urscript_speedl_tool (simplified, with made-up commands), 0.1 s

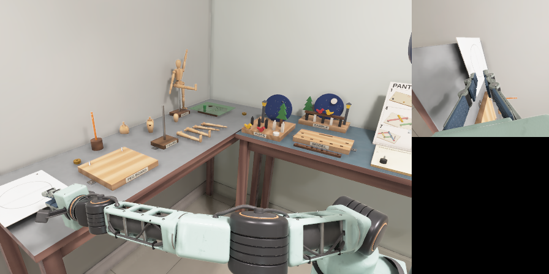R -440 468 625, -78 27 57, -22 -96 16, 19. Base. Camera 1438, 0 40 92, 100 -1 0

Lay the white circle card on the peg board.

speedl(in_tool([0.014, -0.087, 0.059, 0.00, 0.00, 0.00]), a=5)
rq_move(220)
set_base([0.000, 0.000, 0.00])
